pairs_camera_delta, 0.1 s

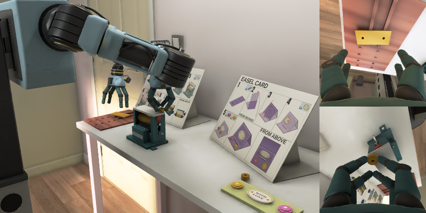R 5 -1 1223, 1 92 39, -99 5 -9, 19, tips 19 -17 131, 19 18 131, -19 7 127, -19 -7 127. L -216 -16 1528, -9 99 13, 77 15 -62, 109, tips 19 62 131, 19 -63 131, -19 -63 131, -19 63 131. Base. Camera 479, -3 -96 -27

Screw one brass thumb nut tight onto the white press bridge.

R: position x=+12 y=+0 z=-3 rotation rx=+1.2 ry=+36.5 rz=+10.4 grip=-15 thumb thumb_x=+0 thumb_y=+8 thumb_z=-3 index index_x=-1 index_y=-14 index_z=-5 middle middle_x=+0 middle_y=+0 middle_z=+1 ring ring_x=+0 ring_y=+0 ring_z=-1 | L: position x=+0 y=+0 z=+0 grip=+1 thumb thumb_x=+0 thumb_y=+0 thumb_z=+0 index index_x=+0 index_y=+0 index_z=+0 middle middle_x=+0 middle_y=+1 middle_z=+0 ring ring_x=+0 ring_y=+0 ring_z=+0
